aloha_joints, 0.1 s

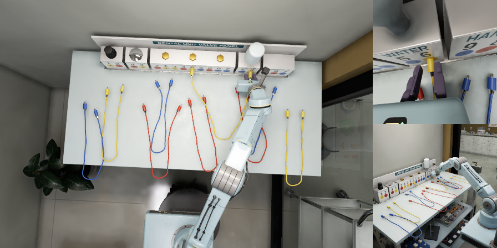R joints 17 56 -10 63 58 30 101, 821 -238 66, 76 2 -65, 2 -100 -1, 25. Torso joints 538. Base. Camera 494 35 1264, 9 1 -100, 5 -100 0
[0.291, 0.980, -0.181, 1.099, 1.006, 0.531, 1.765, 0.35, 0.538, 0.000, 0.000, 0.000]

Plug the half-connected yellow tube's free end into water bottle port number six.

[0.273, 0.921, -0.212, 1.174, 1.030, 0.483, 1.814, 0.35, 0.538, 0.000, 0.000, 0.000]
